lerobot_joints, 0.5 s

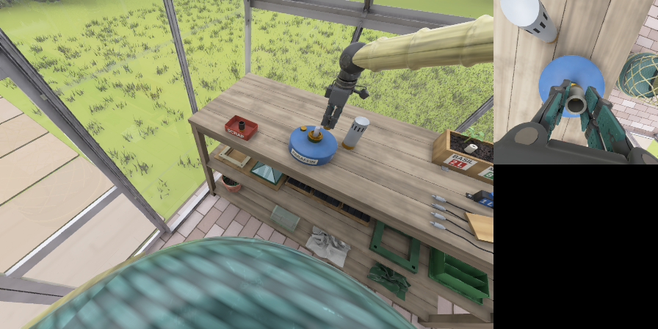R joints 120 16 48 87 -56 -64 -30, 814 -8 185, -1 -1 -100, -99 13 1, 28. Torso joints 658. Camera 119 32 680, 56 26 -78, 42 -91 0
{"j1.pos": 119.6, "j2.pos": 15.5, "j3.pos": 48.4, "j4.pos": 87.1, "j5.pos": -55.9, "j6.pos": -63.6, "j7.pos": -30.1, "grip.pos": 25, "t1.pos": 658.0}

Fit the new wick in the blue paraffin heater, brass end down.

{"j1.pos": 118.6, "j2.pos": 12.2, "j3.pos": 49.3, "j4.pos": 84.2, "j5.pos": -54.9, "j6.pos": -63.6, "j7.pos": -29.4, "grip.pos": 22, "t1.pos": 658.5}
